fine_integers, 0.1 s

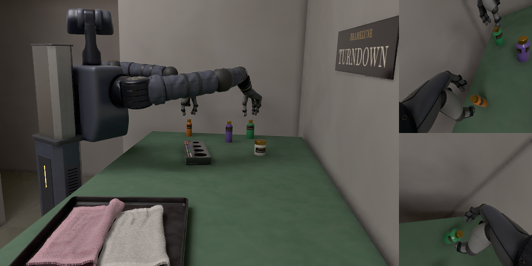R 756 -300 128, 0 0 -100, 98 -18 0, 55, tips 15 12 124, 24 81 125, 6 82 125, -10 40 66, -21 39 59. L 590 -40 123, 0 1 -100, -98 18 0, 43, tips 15 -18 124, 23 -76 126, 7 -76 125, -10 -40 66, -22 -39 60. Base. Camera -799 -1151 404, 78 59 -21, 60 -80 1
75598,-29953,12785,-24097,-20144,6,5458,1491,1199,12443,2372,8138,12544,647,8175,12542,-988,4001,6595,-2123,3882,5929,58956,-4033,12342,-20120,24075,56,4317,1483,-1775,12449,2342,-7598,12562,671,-7586,12541,-994,-3989,6607,-2168,-3868,5987,0,0,0

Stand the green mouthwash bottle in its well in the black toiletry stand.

75563,-30060,12637,-24078,-20153,23,5465,1498,1198,12444,2370,8158,12545,643,8181,12537,-990,4003,6625,-2099,3884,5931,58973,-4055,12132,-20143,24057,59,4323,1500,-1777,12444,2338,-7540,12556,668,-7593,12537,-1002,-4043,6529,-2140,-3915,5953,0,0,-1
